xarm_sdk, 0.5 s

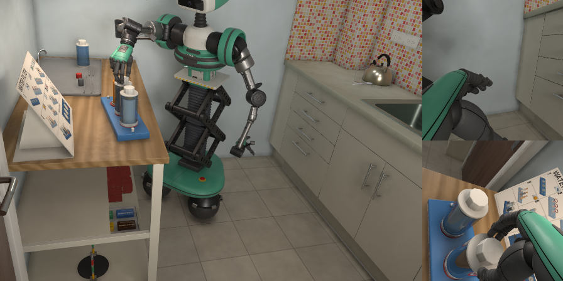R 663 -3 1033, 1 -1 -100, 97 26 0, 51, tips 14 14 124, 24 80 125, 6 80 126, -10 40 63, -22 40 56. L -112 350 508, -77 32 -55, 60 63 -48, 96, tips 15 12 123, 21 -106 124, 4 -106 125, -13 -107 122, -28 -104 102. Base. Camera 1758 947 1532, -80 -37 -47, -48 87 12
right.set_servo_cartesian([663.1, -2.7, 1033.2, 179.8, 0.4, 104.8])
right.set_gripper_position(450)
right.move_thumb(14.4, 14.1, 124.2)
right.move_index(23.5, 79.7, 125.4)
right.move_middle(5.8, 80.0, 125.6)
right.move_ring(-9.8, 39.8, 62.5)
right.move_little(-21.7, 40.2, 55.9)
left.set_servo_cartesian([-111.8, 350.0, 508.3, -138.8, -42.9, 105.7])
left.set_gripper_position(850)
left.move_thumb(15.1, 12.0, 123.1)
left.move_index(21.1, -105.7, 124.2)
left.move_middle(4.0, -106.2, 125.3)
left.move_ring(-12.5, -106.9, 121.5)
left.move_little(-28.1, -104.4, 102.2)
base.move(0.0, 0.0, 0.0)

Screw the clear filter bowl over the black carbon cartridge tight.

right.set_servo_cartesian([664.8, -4.0, 1032.1, 179.8, 0.3, 153.2])
right.set_gripper_position(200)
right.move_thumb(15.0, 23.4, 124.3)
right.move_index(23.5, 71.0, 125.0)
right.move_middle(6.3, 70.5, 125.2)
right.move_ring(-9.8, 39.8, 65.0)
right.move_little(-20.8, 39.3, 59.0)
left.set_servo_cartesian([-111.9, 350.1, 508.3, -138.9, -42.8, 105.7])
